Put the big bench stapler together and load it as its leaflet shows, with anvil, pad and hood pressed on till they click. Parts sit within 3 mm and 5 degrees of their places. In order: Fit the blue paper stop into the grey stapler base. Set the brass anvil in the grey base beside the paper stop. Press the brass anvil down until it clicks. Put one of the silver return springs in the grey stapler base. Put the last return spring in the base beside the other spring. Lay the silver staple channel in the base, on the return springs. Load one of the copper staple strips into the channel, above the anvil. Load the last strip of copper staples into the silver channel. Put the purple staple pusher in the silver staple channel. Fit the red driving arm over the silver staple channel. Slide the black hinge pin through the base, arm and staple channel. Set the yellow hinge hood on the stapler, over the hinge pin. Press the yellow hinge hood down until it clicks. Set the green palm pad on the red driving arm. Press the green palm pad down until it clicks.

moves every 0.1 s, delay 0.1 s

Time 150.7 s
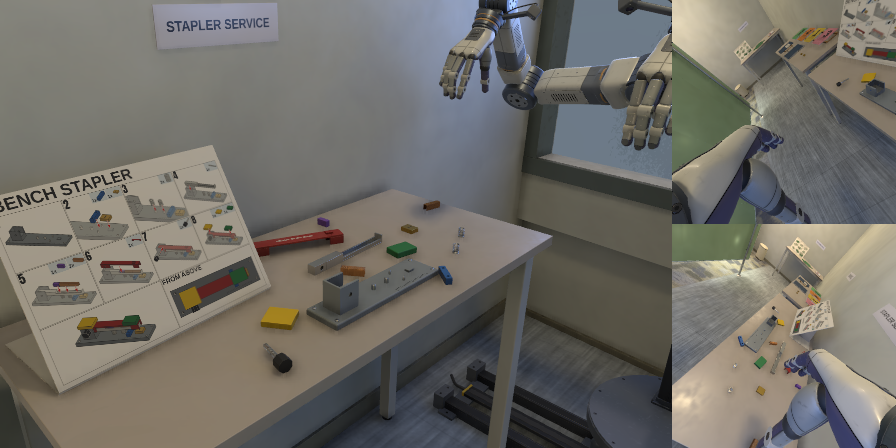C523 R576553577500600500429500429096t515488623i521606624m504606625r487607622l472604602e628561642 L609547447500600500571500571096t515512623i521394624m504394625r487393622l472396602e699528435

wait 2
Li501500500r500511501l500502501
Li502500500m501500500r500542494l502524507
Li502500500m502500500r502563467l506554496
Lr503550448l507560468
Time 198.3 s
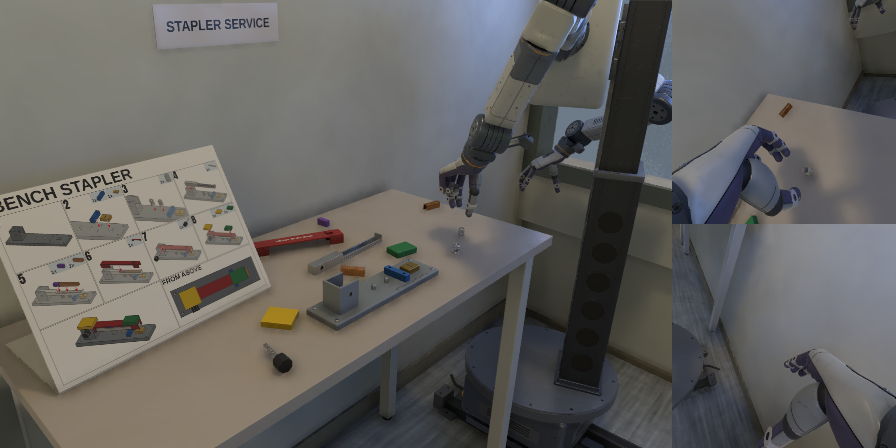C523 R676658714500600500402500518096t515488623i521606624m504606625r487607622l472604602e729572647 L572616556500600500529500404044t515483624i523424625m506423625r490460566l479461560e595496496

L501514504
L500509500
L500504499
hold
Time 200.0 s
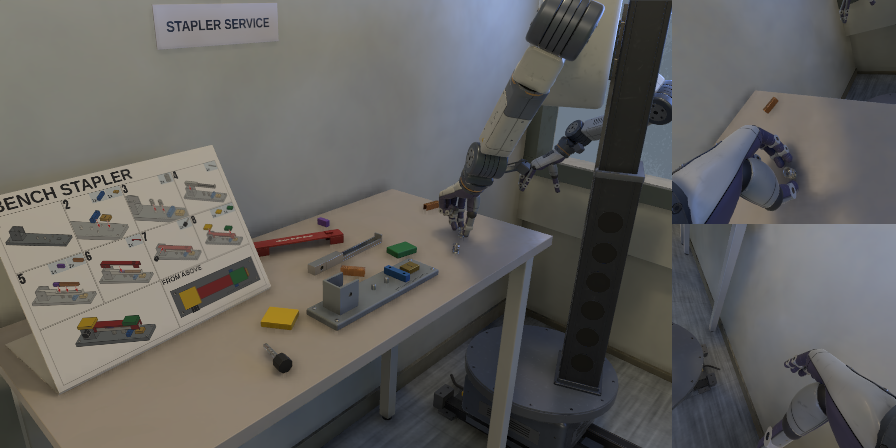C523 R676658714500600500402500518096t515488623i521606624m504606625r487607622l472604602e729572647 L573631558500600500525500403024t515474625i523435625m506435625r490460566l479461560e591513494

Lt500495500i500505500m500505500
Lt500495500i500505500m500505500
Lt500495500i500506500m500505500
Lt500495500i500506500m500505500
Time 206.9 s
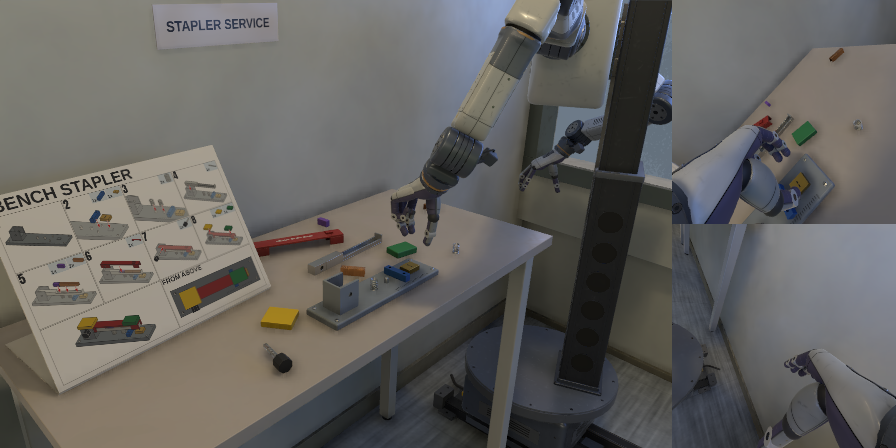C523 R676658714500600500402500518096t515488623i521606624m504606625r487607622l472604602e729572647 L541613511499600500550501413044t515483624i524424625m506424625r490460565l479460559e588494499

L537499536500510499500
L535502535501510500500e509495499
L533505533501510500500e508500497
L528511527500509499500
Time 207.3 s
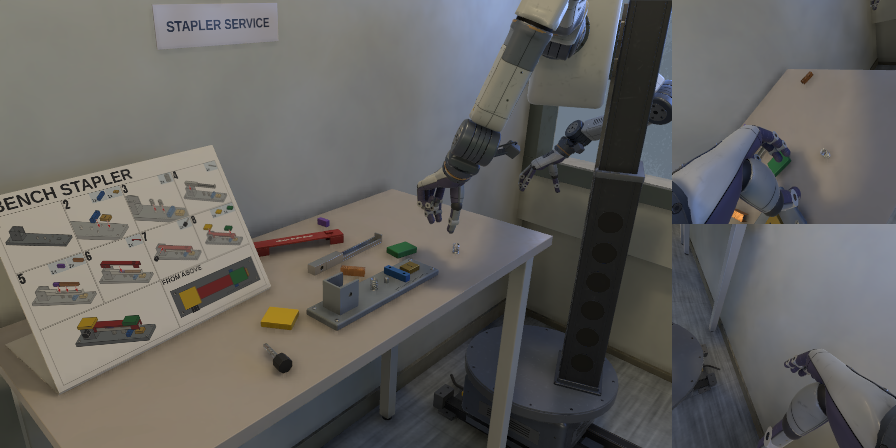C523 R676658714500600500402500518096t515488623i521606624m504606625r487607622l472604602e729572647 L556613526499600500537500407044t515483624i524424625m506424625r490460566l479461560e592490500

L520516519500507499500
L511517511500505499500
L504515504
L501510500500501500500
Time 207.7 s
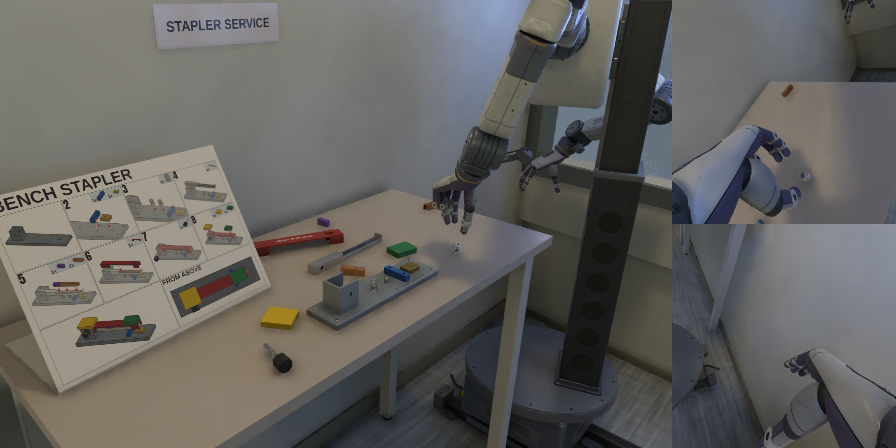C523 R676658714500600500402500518096t515488623i521606624m504606625r487607622l472604602e729572647 L565618535500600500527500404044t515483624i524424625m506424625r490460566l479461560e592494498

L500506500
hold
hold
hold
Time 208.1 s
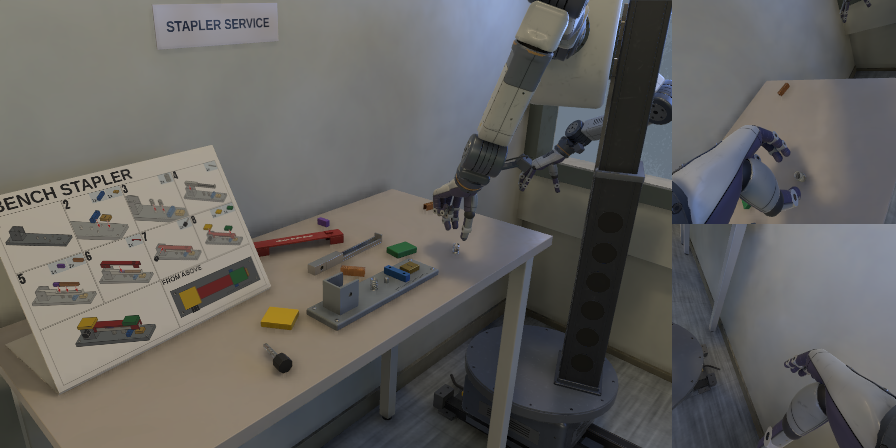C523 R676658714500600500402500518096t515488623i521606624m504606625r487607622l472604602e729572647 L565621535500600500526500403044t515483624i524424625m506424625r490460566l479461560e591497497

L499504499t500495500i500505500m500505500
L499509499
L500514500i500505500m500505500
L500517500t500496500i500505500m500505500
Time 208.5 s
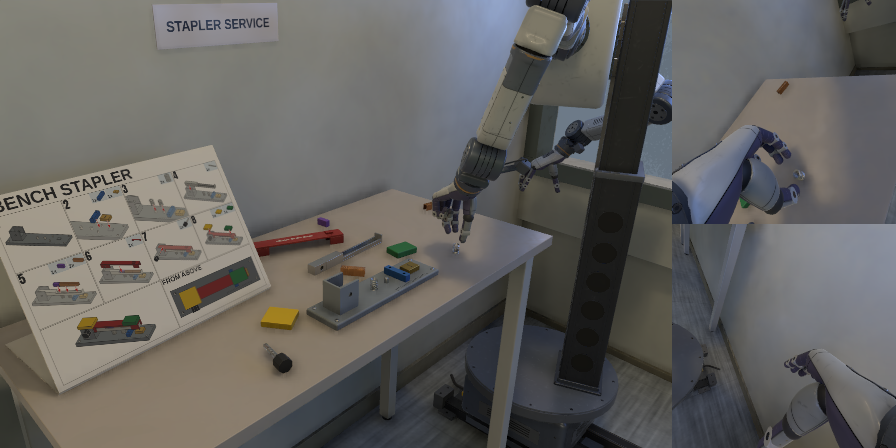C523 R676658714500600500402500518096t515488623i521606624m504606625r487607622l472604602e729572647 L565624535500600500526500403035t515479624i524428625m506428625r490460566l479461560e590498497

L500517500i500505500m500505500
L500516500t500496500i500505500m500505500
L500511500t500496500i500505500m500505500
L500507500t500496500i500505500m500505500
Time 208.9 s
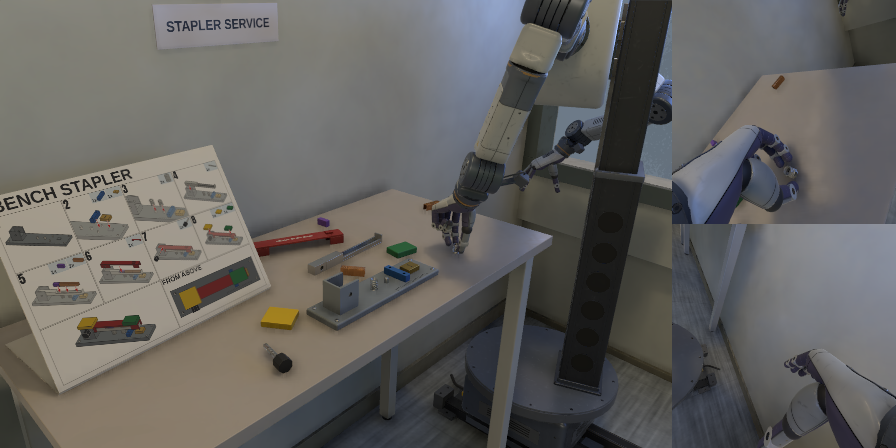C523 R676658714500600500402500518096t515488623i521606624m504606625r487607622l472604602e729572647 L565630535500600500526500403025t515475624i524434625m506434625r490460566l479461560e589504496

Lt500496500i500505500m500505500
Lt500496500i500505500m500505500
L500500500t500496500i500505500m500505500
Lt500496500i500505500m500505500
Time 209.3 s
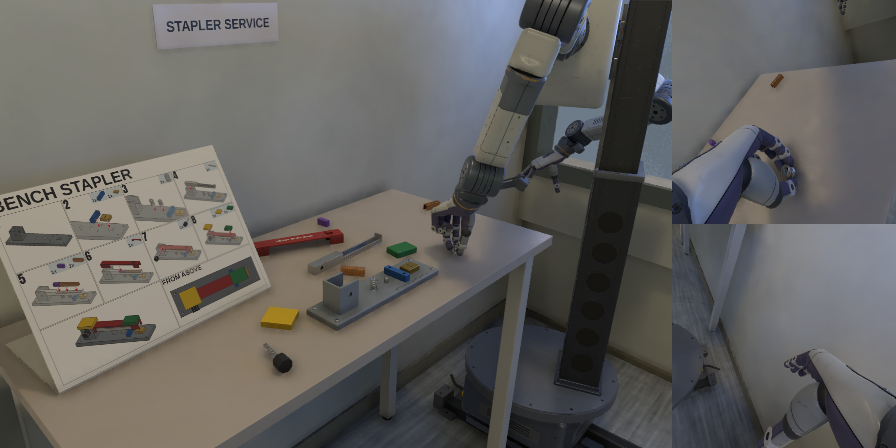C523 R676658714500600500402500518096t515488623i521606624m504606625r487607622l472604602e729572647 L565631535500600500526500403014t515470624i524440626m506441625r490460566l479461560e588506496

Lt500496500i500506500m500505500
Lt499500500i500506500m500505500
Lt500497499i499502499m500501499
Lt501491497i499502498m500501498r500500499l500500499
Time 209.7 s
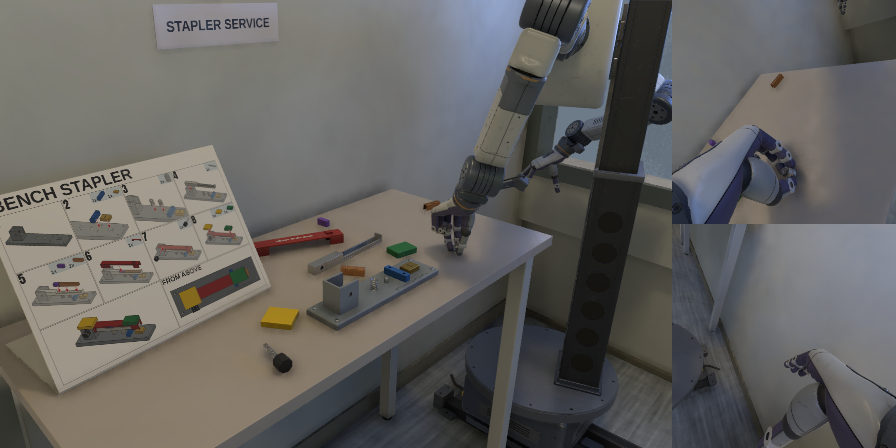C523 R676658714500600500402500518096t515488623i521606624m504606625r487607622l472604602e729572647 L565631535500600500526500403009t515469625i524446626m506446626r490460566l479461560e588506496

Lt502486496i499503498m500502498r500500497l500500497
Li499505498m500504498l501500497
Lt501490497i498507498m500505498r500500497
L500497500r500500497l501499497
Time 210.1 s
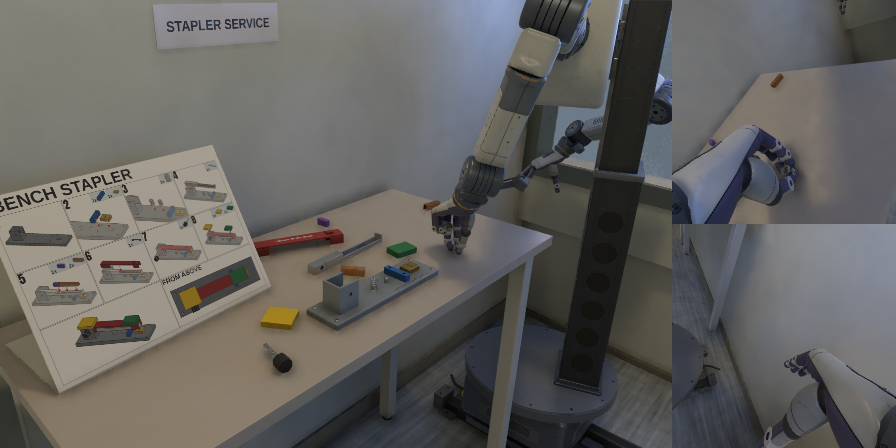C523 R676658714500600500402500518096t515488623i521606624m504606625r487607622l472604602e729572647 L565631535500600500526500403007t515466624i524444626m506445625r490460563l479461557e588506496

L500492500
L498486498r500500497l500500498
L494480494500499500500r500500497l500500498
L486477486
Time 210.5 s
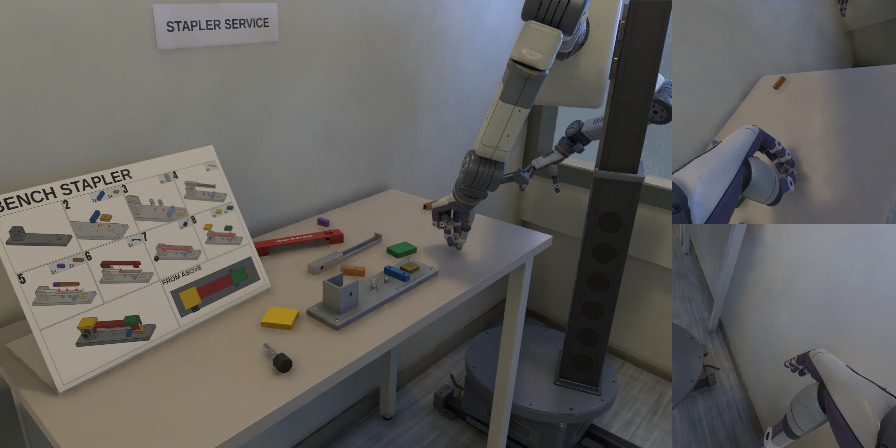C523 R676658714500600500402500518096t515488623i521606624m504606625r487607622l472604602e729572647 L565627534500600500526500403007t515466624i524444626m506445625r491460560l479461554e589503496

L477480478501498500500
L470485471501498500500r499499498l500499498
L465489466500498500500
L464491464500498500500
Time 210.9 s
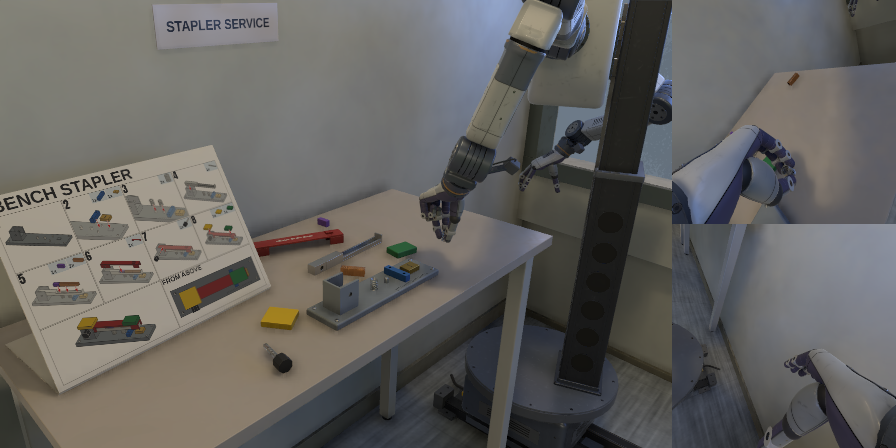C523 R676658714500600500402500518096t515488623i521606624m504606625r487607622l472604602e729572647 L555620525500600501528501404007t515466624i524444626m506445625r490460557l479460552e589497498

L464493465r500498499l500499499
L464495465500498500500
L463495464500498501500
L464497465500498501500
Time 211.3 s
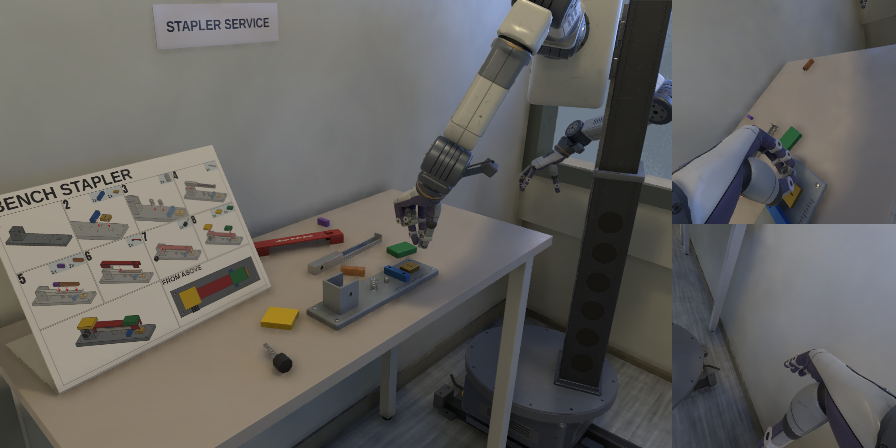C523 R676658714500600500402500518096t515488623i521606624m504606625r487607622l472604602e729572647 L540617510500600501531501405007t515466624i524444626m506445625r490458556l478459551e586500499

L465500466500498500500
L469505470500498500500
L475511476500498500500
L484515484
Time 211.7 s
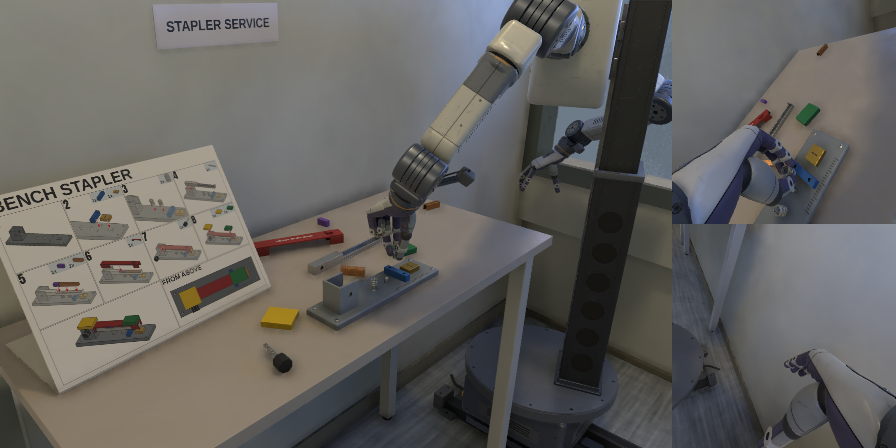C523 R676658714500600500402500518096t515488623i521606624m504606625r487607622l472604602e729572647 L526618497500600502533502406007t515466624i524444626m506445625r490458556l478459551e582511498

L492515492
L497512498
L499507500
L500503500
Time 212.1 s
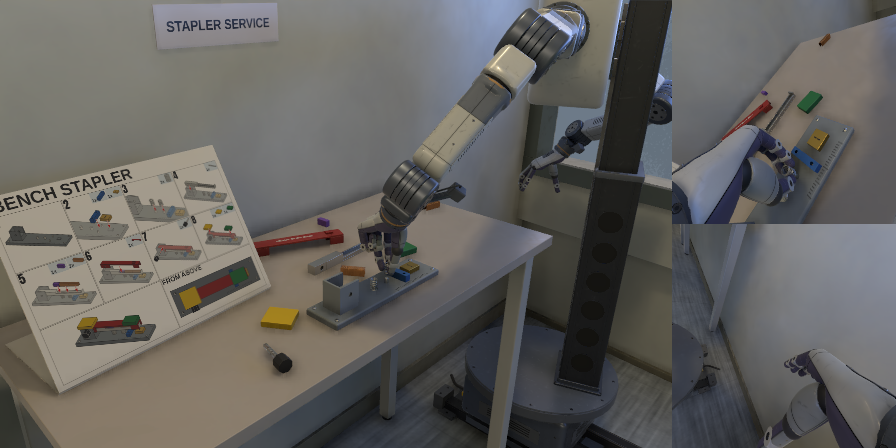C523 R676658714500600500402500518096t515488623i521606624m504606625r487607622l472604602e729572647 L523623494500600502534502406007t515466624i524444626m506445625r490458556l478459551e581522498

L500501500
hold
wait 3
L500501500
L499503500
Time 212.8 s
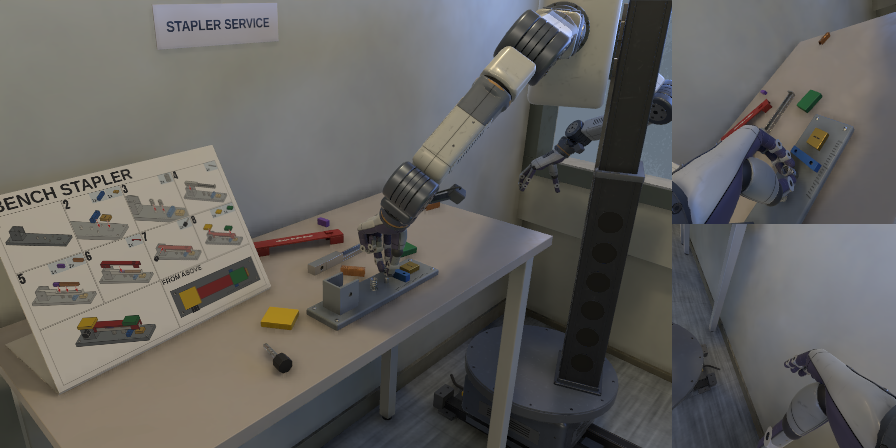C523 R676658714500600500402500518096t515488623i521606624m504606625r487607622l472604602e729572647 L523624494500600501534501406007t515466624i524444626m506445625r490458556l478459551e581523498

L499505500
L499506500
L500505500
L500505500
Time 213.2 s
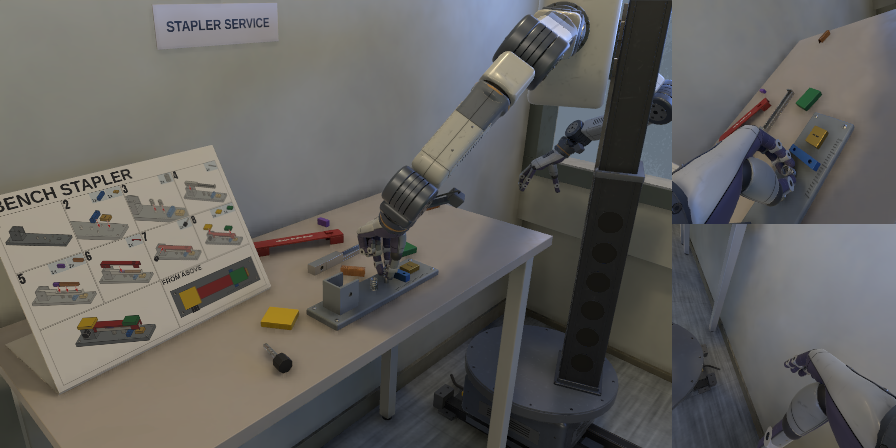C523 R676658714500600500402500518096t515488623i521606624m504606625r487607622l472604602e729572647 L523626494500600501534501406007t515466624i524444626m506445625r490458556l478459551e581525498

L500505500
L500506500
L500504500
L500502500
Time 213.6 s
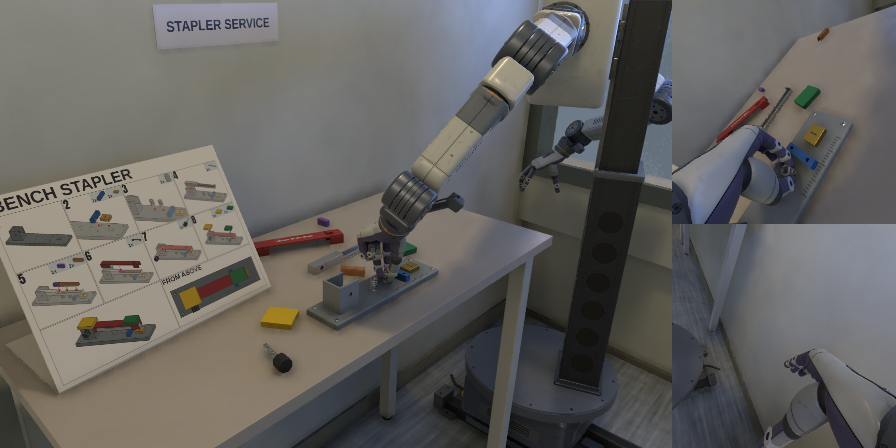C523 R676658714500600500402500518096t515488623i521606624m504606625r487607622l472604602e729572647 L523628494500600501534501406007t515466624i524444626m506445625r490458556l478459551e580527498

hold
hold
Lt501495499i499504498m500502499
L500499500t499500500i500501500m500501500
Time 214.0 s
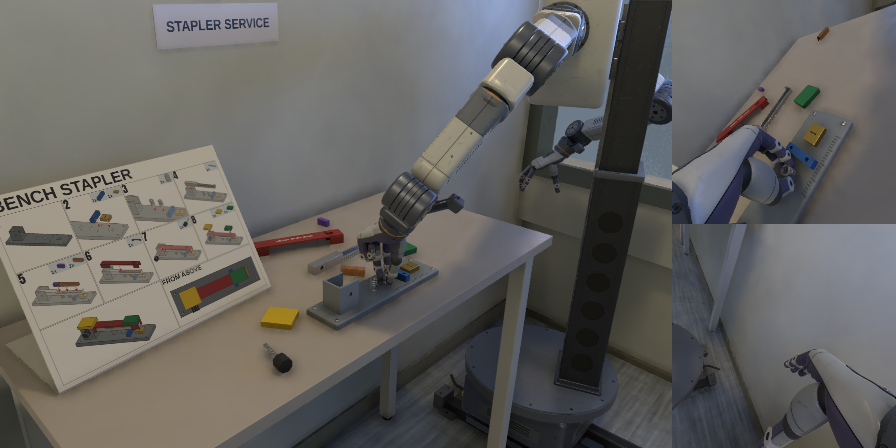C523 R676658714500600500402500518096t515488623i521606624m504606625r487607622l472604602e729572647 L523628494500600501534501406007t515466624i524444626m506445625r490458556l478459551e580527498

Lt500502500i500498500m500498500
L500498500t500504500i500496500m500496500
L500493500t500510500i500486500m500486500r500501502l500501501
L500487500500499501500t500520500i499477499m500476500r500503503l500502505
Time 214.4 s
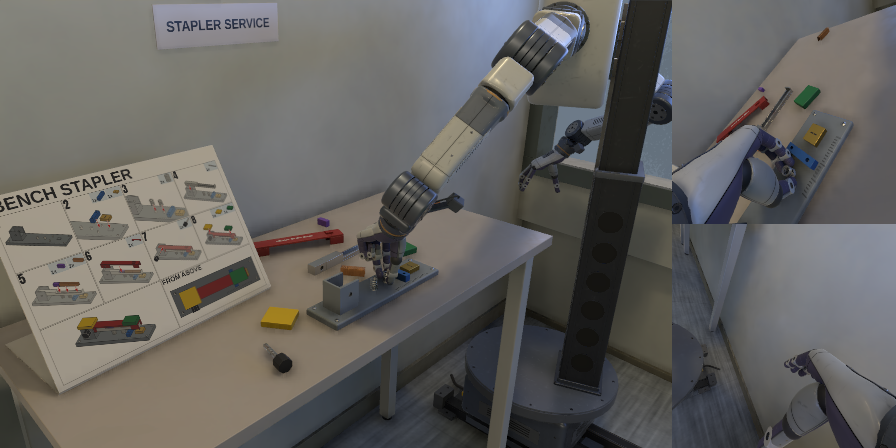C523 R676658714500600500402500518096t515488623i521606624m504606625r487607622l472604602e729572647 L523627494500600501534501406014t515470624i524441626m506442625r490458556l478459551e580527498

L498480503500497500500t500514500i500482499m500481500r500501506l500501504
L495474507500494500500m500490500r500501504
L485474518500490500500i500498500m500498500r500500503l501501504
L476479529500486500500r500500502l501501504
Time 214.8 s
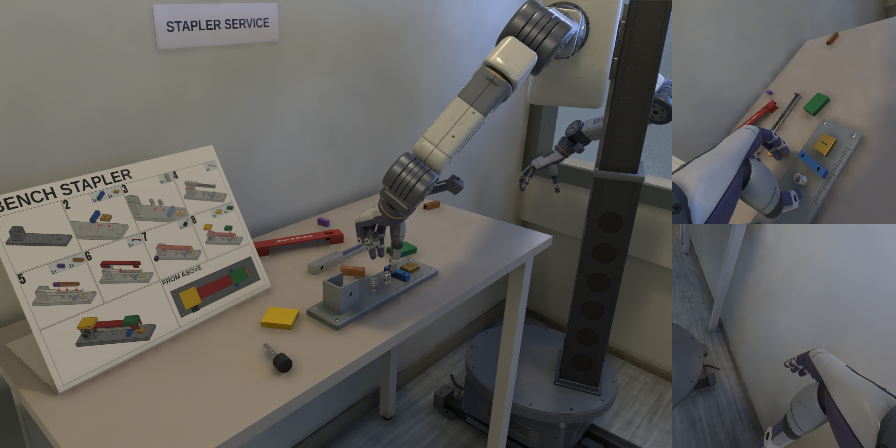C523 R676658714500600500402500518096t515488623i521606624m504606625r487607622l472604602e729572647 L521619496499600501540501408050t515486624i524420625m506421625r490460562l478460555e581519498

L469486538500484500500r500500502l501501504
L466491540500483500500r500500502
L466497540499484500500r500500502l500500501
L468502539500484500500r500500502
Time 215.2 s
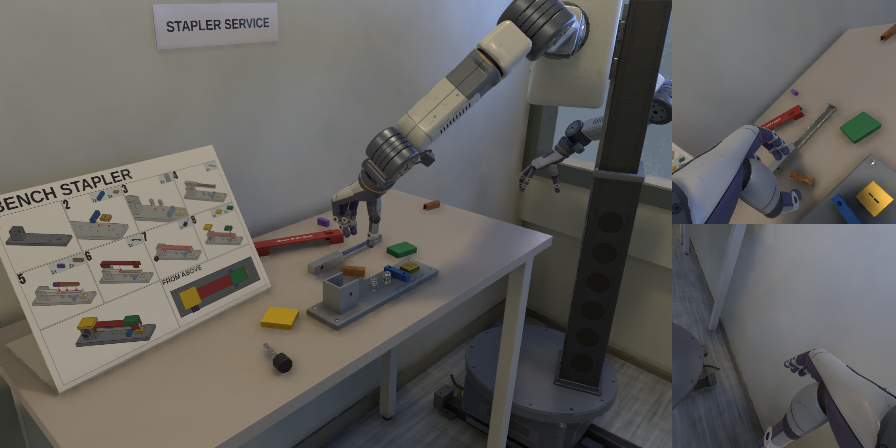C523 R676658714500600500402500518096t515488623i521606624m504606625r487607622l472604602e729572647 L509613511500600500559500419050t515486624i524420625m506421625r490460564l479461559e581512498

L474509532500486500500
L481515523500488501500
L489517513500492501500
L495516505
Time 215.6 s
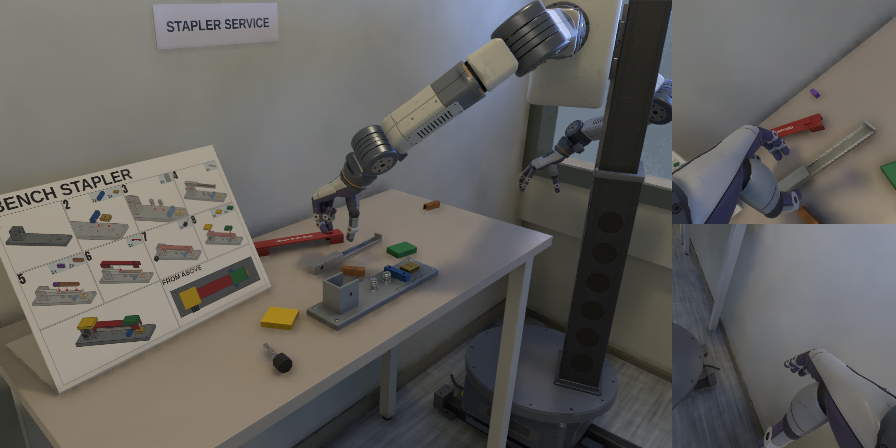C523 R676658714500600500402500518096t515488623i521606624m504606625r487607622l472604602e729572647 L499618523499600500573500432050t515486624i524420625m506421625r490460566l479461560e579519499

L499511501500498500500
L500506500
L500503500500500500500
hold
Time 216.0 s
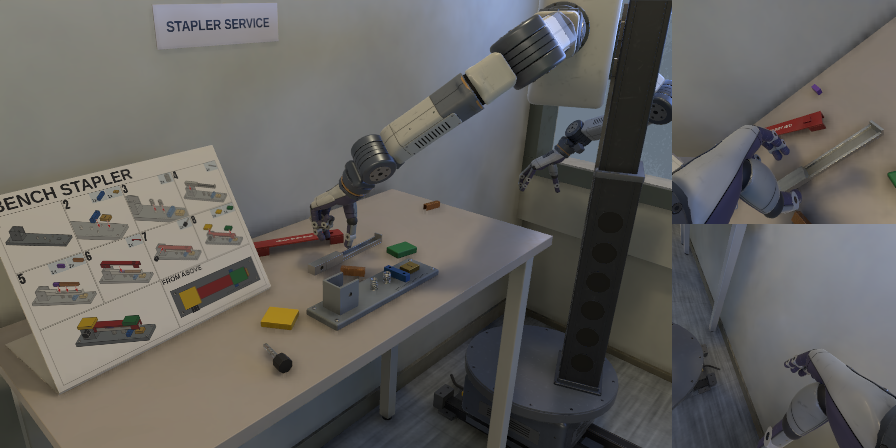C523 R676658714500600500402500518096t515488623i521606624m504606625r487607622l472604602e729572647 L498622523500600500575500434050t515486624i524420625m506421625r490460566l479461560e579525499

hold
hold
L500503500t500495500i500505500m500505500
L501508500
L501514500t500495500i500505500m500505500
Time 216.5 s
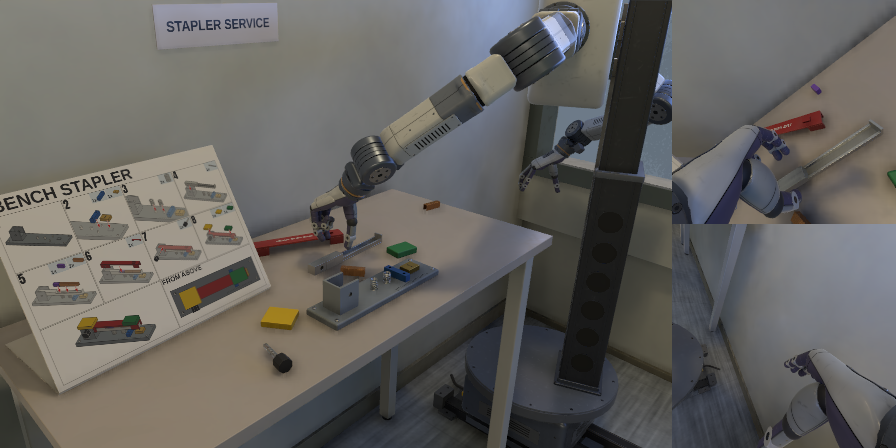C523 R676658714500600500402500518096t515488623i521606624m504606625r487607622l472604602e729572647 L498622523500600500574500433048t515485624i524422625m506422625r490460566l479461560e579526499

L500517500500501499500t500496500i500505500m500505500
L500517500t500496500i500505500m500505500
L500515500500500500500t500496500i500505500m500505500
L500511500t500496500i500505500m500505500
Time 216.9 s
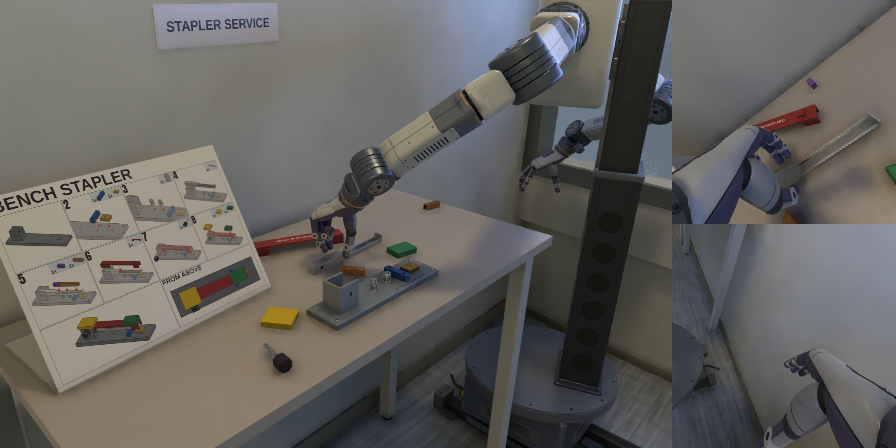C523 R676658714500600500402500518096t515488623i521606624m504606625r487607622l472604602e729572647 L499628523500600500574500432035t515479624i524429625m506429625r490460566l479461560e580532499

L500507500t500496500i500505500m500505500
Lt500496500i500505500m500505500
Lt500496500i500505500m500505500
Lt500496500i500505500m499500500
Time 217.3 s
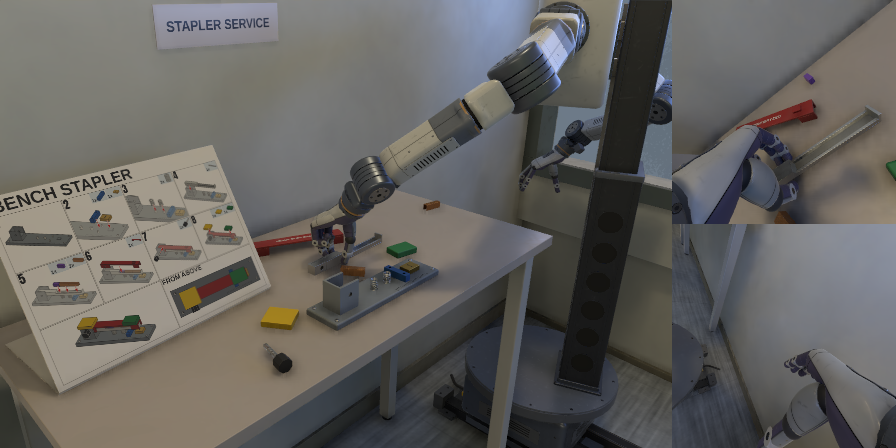C523 R676658714500600500402500518096t515488623i521606624m504606625r487607622l472604602e729572647 L499632523500600500574500433025t515474624i524435625m506435625r490460566l479461560e580535500

Lt500496500i500505500m500499500
Lt500495500i500501500m500498500
Lt500491497i499505498m500506498r500500499l500500499
Lt502481493i498510496m500511496r500500497l501500497
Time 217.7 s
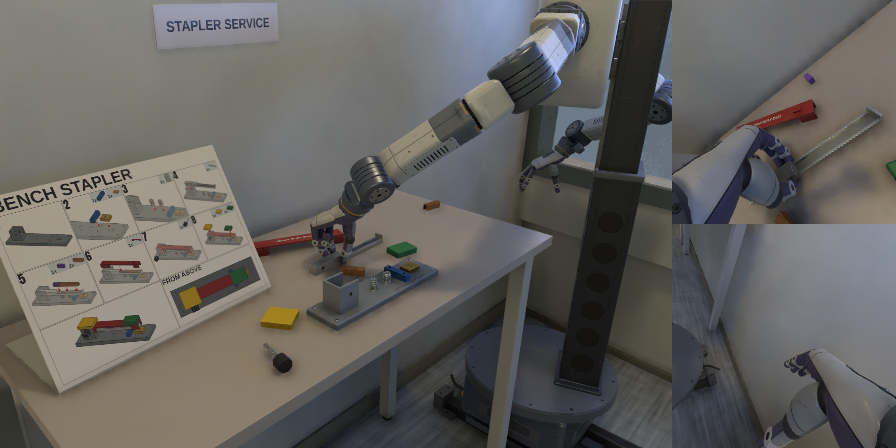C523 R676658714500600500402500518096t515488623i521606624m504606625r487607622l472604602e729572647 L499632523500600500574500433020t515471625i524438626m506435625r490460566l479461560e580535500

Lt503474489i498515494m499514494
Lt503474490m499512495r500500497l501499497
Lr500500497l501500497
Li497514495m500512495r500500497l500500498
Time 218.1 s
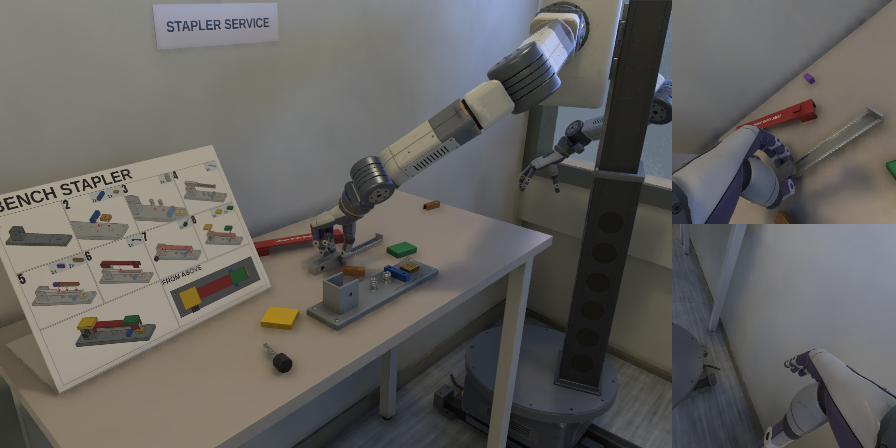C523 R676658714500600500402500518096t515488623i521606624m504606625r487607622l472604602e729572647 L499632523500600500574500433015t515469624i524439625m506439624r490460563l479461557e580535500

Lr500500497l500500498
hold
L500497500r500499497l500499498
L500492500
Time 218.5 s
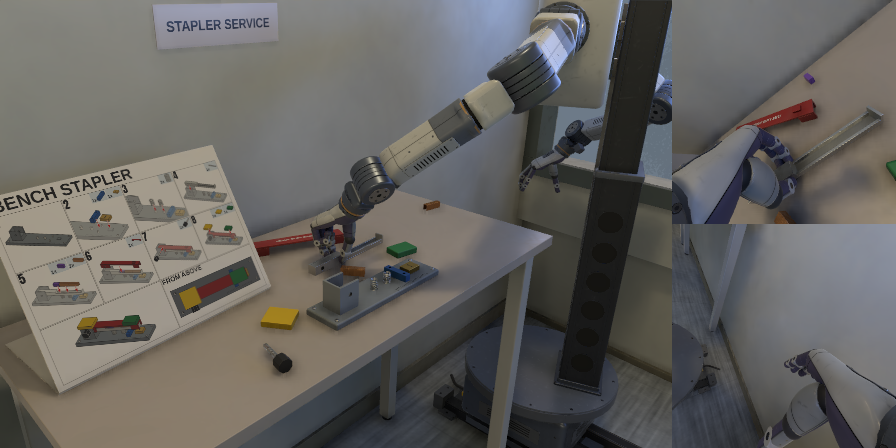C523 R676658714500600500402500518096t515488623i521606624m504606625r487607622l472604602e729572647 L499632523500600500574500433015t515469624i523439625m506439625r490460559l479461554e580535500

L501485498
L502478494r499499499l500499499
L505474485500501500500
L508472475
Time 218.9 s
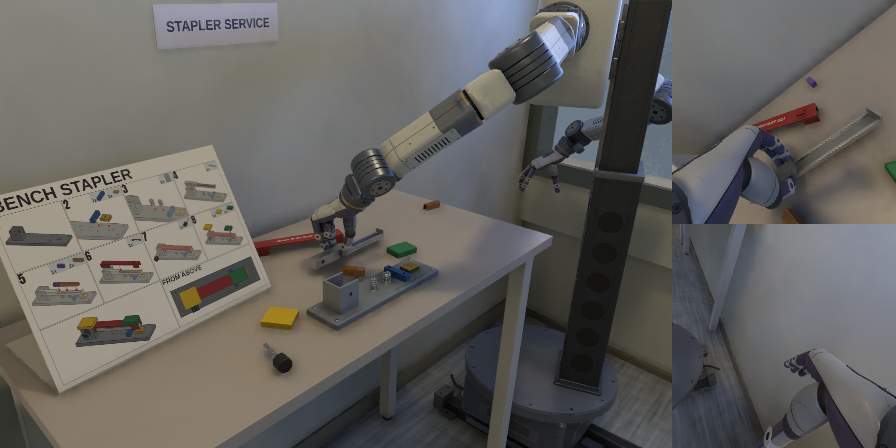C523 R676658714500600500402500518096t515488623i521606624m504606625r487607622l472604602e729572647 L499627522500600500574500433015t515469624i523439625m506439625r490459557l479460552e580530499

L510474467501501500500r500498499l500499499
L511476461
L512478458500501501500
L513480456
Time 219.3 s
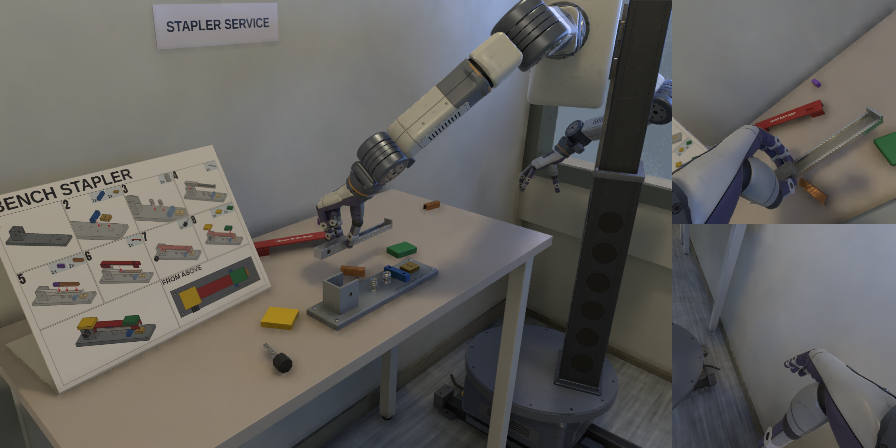C523 R676658714500600500402500518096t515488623i521606624m504606625r487607622l472604602e729572647 L503616510500600500573500432015t515469624i523439625m506439625r490457556l478458551e579515499

L513483456500501500500
L513486457
L512493461500501500500
L510502468
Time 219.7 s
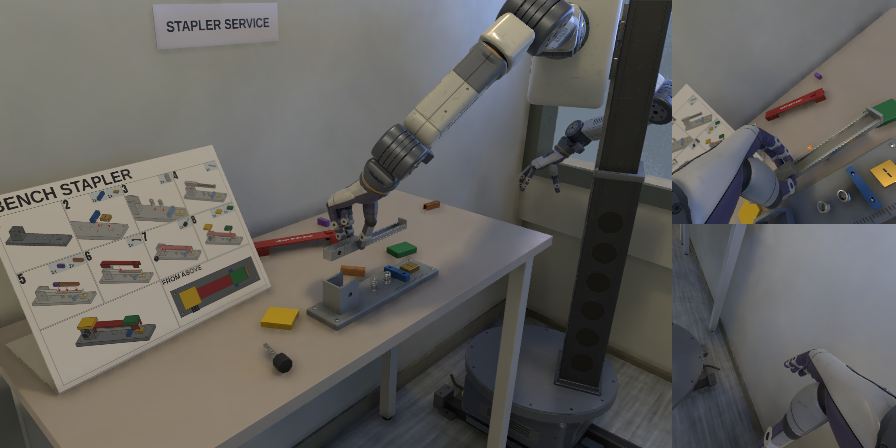C523 R676658714500600500402500518096t515488623i521606624m504606625r487607622l472604602e729572647 L508609492499600500572501431015t515469624i523439625m506439625r490457556l478458551e581510499

L507509479500501500500
L504512489
L501511497
L500507500
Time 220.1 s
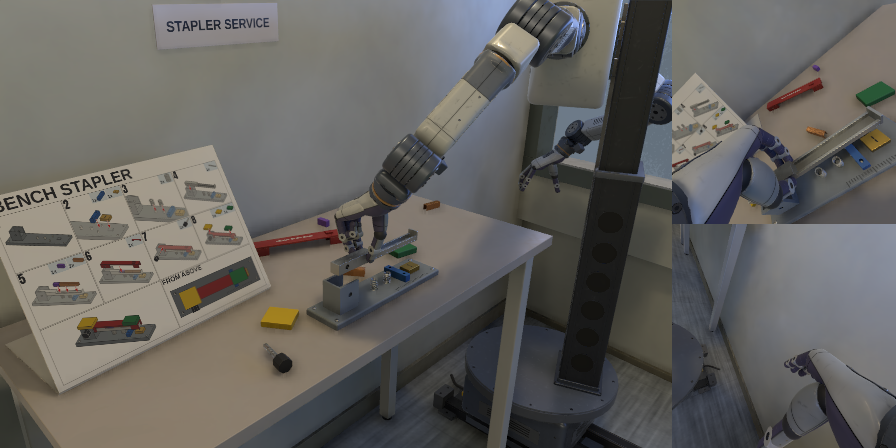C523 R676658714500600500402500518096t515488623i521606624m504606625r487607622l472604602e729572647 L511611482498600500571502430015t515469624i523439625m506439625r490457556l478458551e581516498

L500503501
hold
L500500500
hold
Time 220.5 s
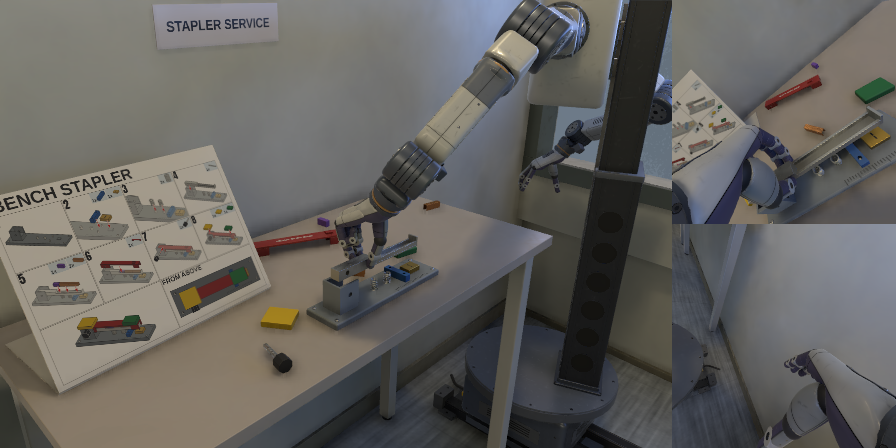C523 R676658714500600500402500518096t515488623i521606624m504606625r487607622l472604602e729572647 L511614482498600500571501430015t515469624i523439625m506439625r490457556l478458551e581518498

hold
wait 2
L500499500500500499500
L500501500501501498500
L500503500
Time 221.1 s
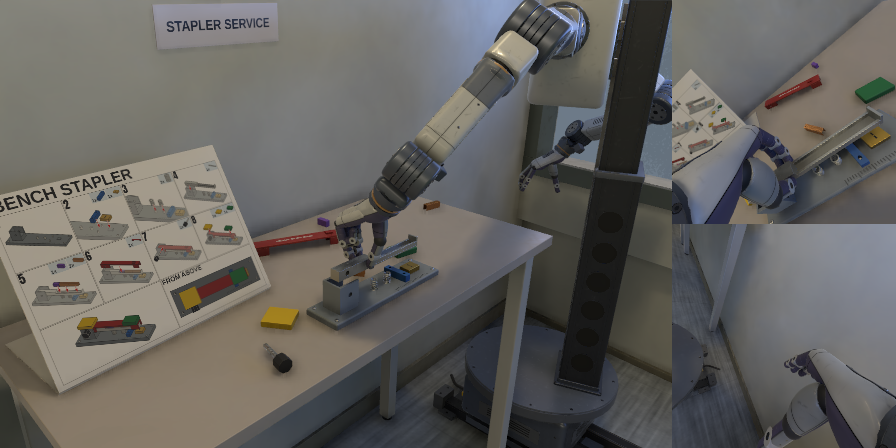C523 R676658714500600500402500518096t515488623i521606624m504606625r487607622l472604602e729572647 L511614482499600500571501430015t515469624i523439625m506439625r490457556l478458551e580518498

L499504500
L500504500
L500505501
L500505501
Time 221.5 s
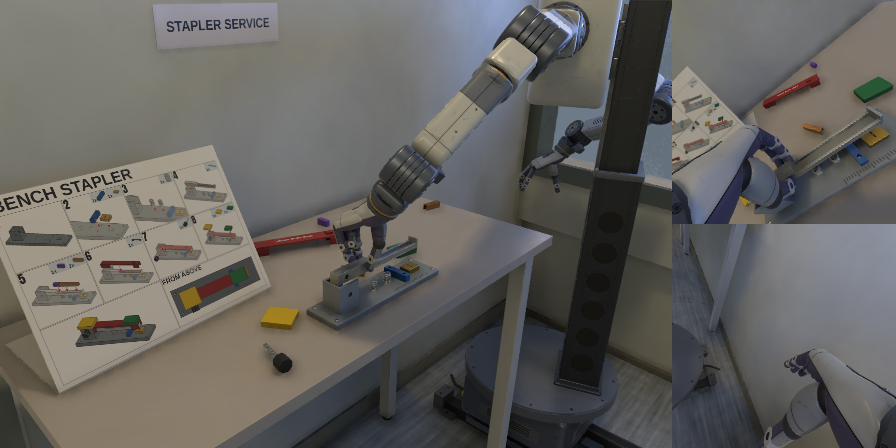C523 R676658714500600500402500518096t515488623i521606624m504606625r487607622l472604602e729572647 L511615482500600501571501429015t515469624i523439625m506439625r490457556l478458551e580521498

L500505500
L500505500
L500505500
L500505500
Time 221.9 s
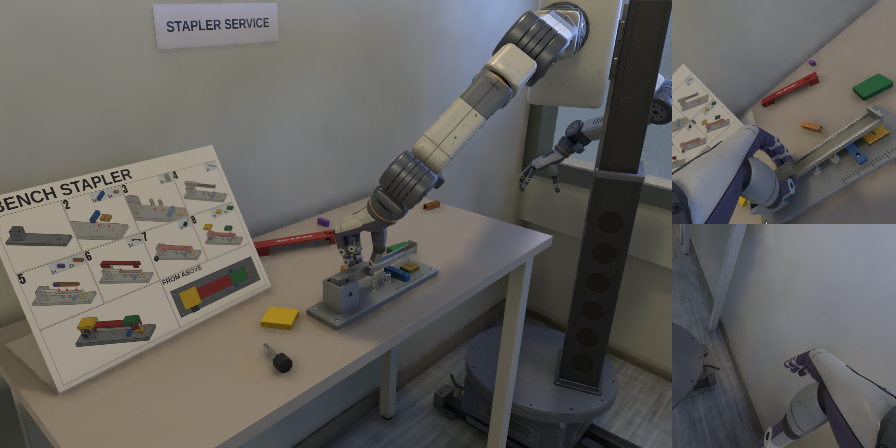C523 R676658714500600500402500518096t515488623i521606624m504606625r487607622l472604602e729572647 L511618482500600501571501429015t515469624i523439625m506439625r490457556l478458551e580523498

L500504500
L500505500
L500505500
L500505500
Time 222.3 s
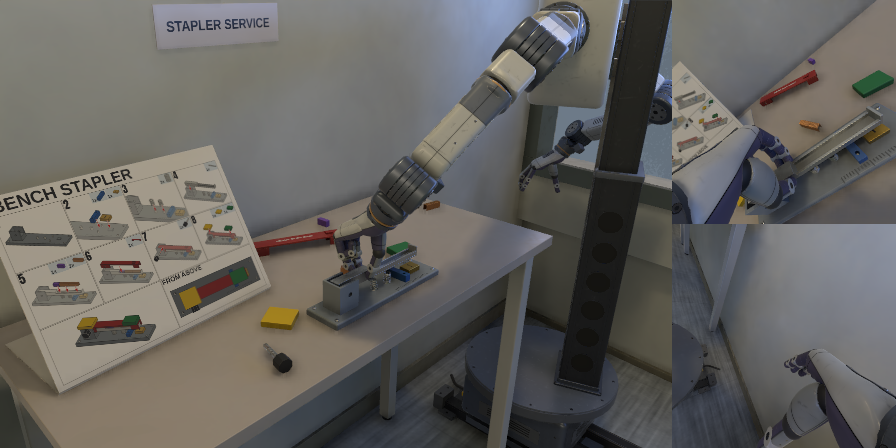C523 R676658714500600500402500518096t515488623i521606624m504606625r487607622l472604602e729572647 L511620482500600501571501429015t515469624i523439625m506439625r490457556l478458551e580526498

L500504500
hold
L500502500
L499501499
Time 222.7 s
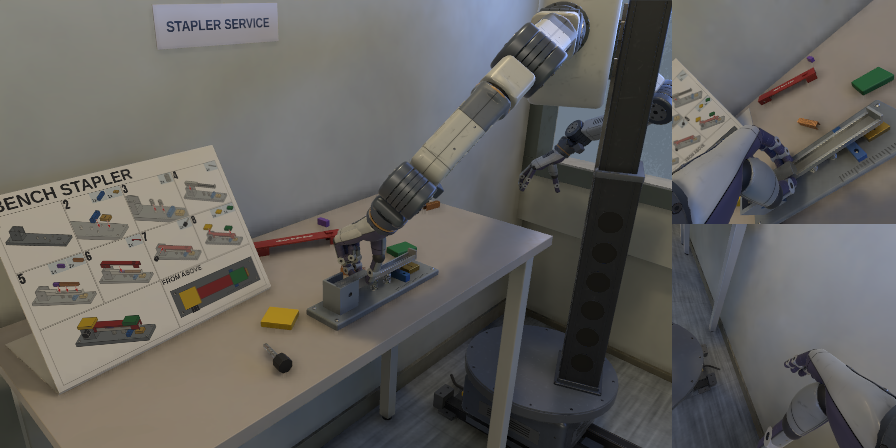C523 R676658714500600500402500518096t515488623i521606624m504606625r487607622l472604602e729572647 L511622482500600501571501429015t515469624i523439625m506439625r490457556l478458551e580528498

L499501499
L499501499
hold
hold
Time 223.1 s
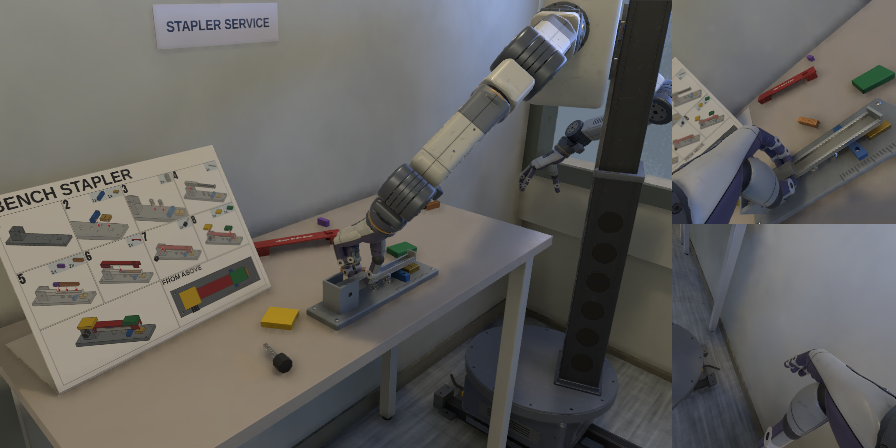C523 R676658714500600500402500518096t515488623i521606624m504606625r487607622l472604602e729572647 L510623482500600501571501429015t515469624i523439625m506439625r490457556l478458551e580529499

hold
Lt501487497i499507498m499506498
L500499500t500499500i500501500m500501500
Lt500502500i500498500m500498500
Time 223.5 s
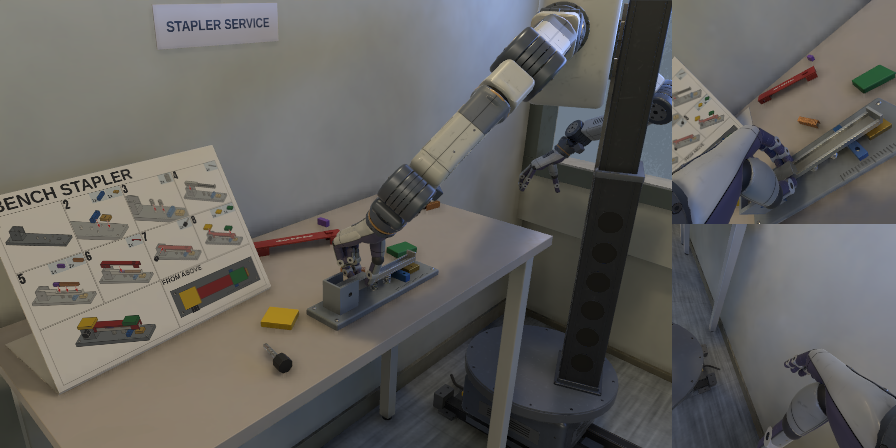C523 R676658714500600500402500518096t515488623i521606624m504606625r487607622l472604602e729572647 L510623482500600501571501429016t515470624i523439625m506439625r490457556l478458551e580530499

L500498500t500503500i500496500m500496500
L500493500t500509500i500489500m500489500r500501502l500501501
L500487501t500510500i500489500m500489500r500503503l501503503
L502480504t500506500i500493500m500493500r500502506l500501504
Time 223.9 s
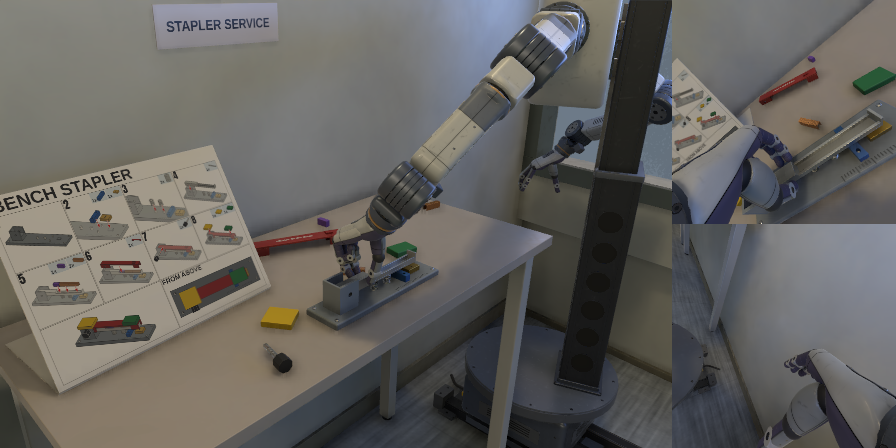C523 R676658714500600500402500518096t515488623i521606624m504606625r487607622l472604602e729572647 L510621482500600501571501429031t515476624i523431626m506431625r490458557l478459552e580528498

L505475511500501500500r500501504l500501503
L511476524l500499504e503454500
L516483538500502500500r500500502e507453502
L521490548r500500502e509459502
